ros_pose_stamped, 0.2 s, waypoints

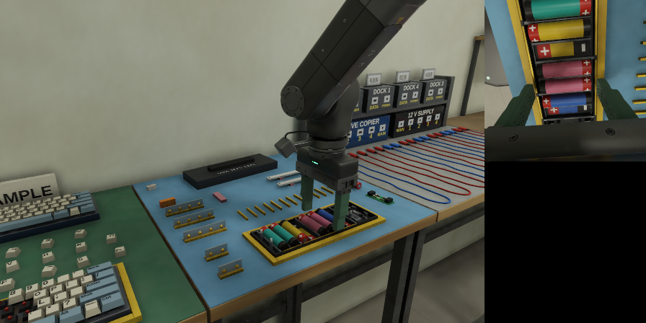R 425 10 31, 0 0 -100, 100 -1 0, 76. Base. Camera 17 410 337, 82 -46 -34, -50 -87 -2
pose: {position: {x: 0.4249, y: 0.0097, z: 0.0309}, orientation: {x: 0.709, y: 0.705, z: 0.000, w: 0.001}}
gripper: {position: 0.0762}
base: {forward: 0.0000, left: 0.0000, turn_left: 0.000}

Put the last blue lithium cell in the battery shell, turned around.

pose: {position: {x: 0.4318, y: 0.0016, z: 0.0467}, orientation: {x: 0.709, y: 0.705, z: 0.001, w: 0.002}}
gripper: {position: 0.0802}
base: {forward: 0.0001, left: 0.0001, turn_left: 0.000}
